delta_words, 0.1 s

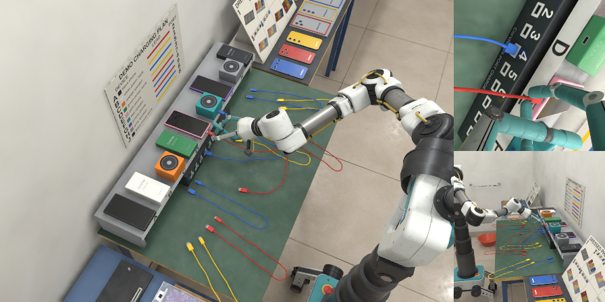R -58 1268 911, -70 64 32, -58 -77 27, 35, tips 0 53 154, 9 0 198, -9 0 197. Base. Camera 1385, -1 83 55, 100 1 0

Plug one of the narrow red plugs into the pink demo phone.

R left 2 away 2 tipaway 0 close 3t500500500i497503500m503503500 B500500500
